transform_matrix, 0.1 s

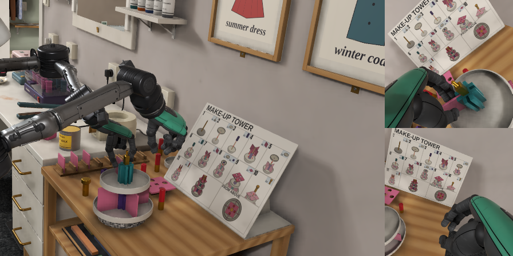R 538 -299 1029, -3 30 -95, 99 10 0, 13, tips 15 33 124, 24 61 125, 6 61 125, -10 40 66, -22 39 59. L 511 -70 894, 7 -1 -100, -98 -18 -7, 17, tips 15 -31 124, 23 -63 125, 7 -62 125, -10 -41 61, -22 -39 55. Base. Camera 171 -1254 1432, 40 86 -32, 92 -38 11
right matrix: -0.099 0.995 -0.031 0.538 0.949 0.103 0.299 -0.299 0.301 0.000 -0.954 1.029; gripper: 0.013; thumb: 0.015 0.033 0.124; index: 0.024 0.061 0.125; middle: 0.006 0.061 0.125; ring: -0.010 0.040 0.066; little: -0.022 0.039 0.059
left matrix: 0.175 -0.982 0.072 0.511 -0.984 -0.177 -0.012 -0.070 0.024 -0.069 -0.997 0.894; gripper: 0.017; thumb: 0.015 -0.031 0.124; index: 0.023 -0.063 0.125; middle: 0.007 -0.062 0.125; ring: -0.010 -0.041 0.061; little: -0.022 -0.039 0.055
base: 0.000 0.000 0.000

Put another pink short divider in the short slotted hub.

right thumb: 0.015 0.033 0.125; middle: 0.007 0.061 0.125; little: -0.022 0.039 0.060
left matrix: 0.175 -0.982 0.072 0.511 -0.984 -0.177 -0.012 -0.069 0.024 -0.069 -0.997 0.914; thumb: 0.015 -0.031 0.125; index: 0.024 -0.063 0.125; middle: 0.007 -0.063 0.125; ring: -0.010 -0.039 0.065; little: -0.021 -0.039 0.058
